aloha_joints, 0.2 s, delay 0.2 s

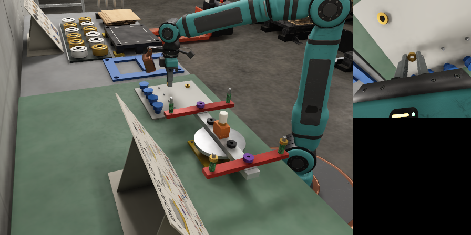R joints 41 0 110 0 69 -28, 499 -381 48, 0 0 -100, 22 97 0, 21. Base. Camera 942 715 632, -34 -77 -54, -92 38 4
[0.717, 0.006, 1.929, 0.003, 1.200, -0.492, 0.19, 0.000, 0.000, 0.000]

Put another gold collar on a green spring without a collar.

[0.551, -0.057, 1.906, 0.000, 1.288, -0.339, 0.13, 0.000, 0.000, 0.000]
